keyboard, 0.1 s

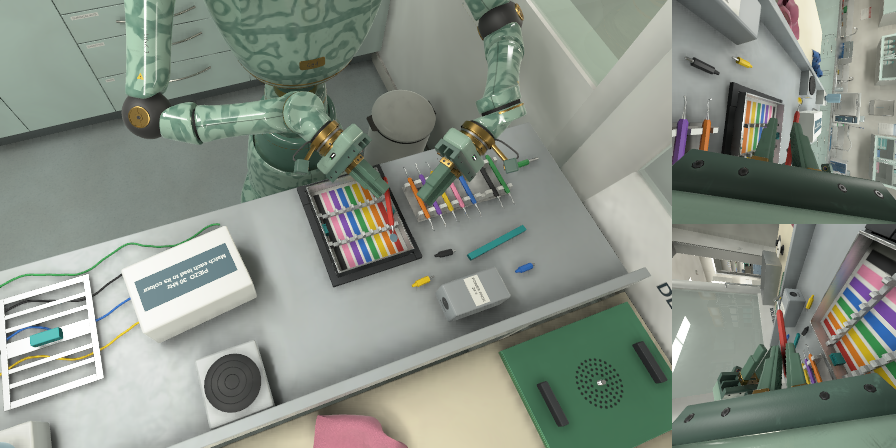R 127 754 437, 74 28 -61, -40 91 -6, 8. L 216 745 419, -60 46 -65, -55 -83 -8, 20. Base. Camera 1760, 5 90 43, 100 -6 0

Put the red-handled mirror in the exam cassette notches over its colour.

R> d1 f2 w2 k1 j3 x7 L> d8 f2 w8 q1 l4
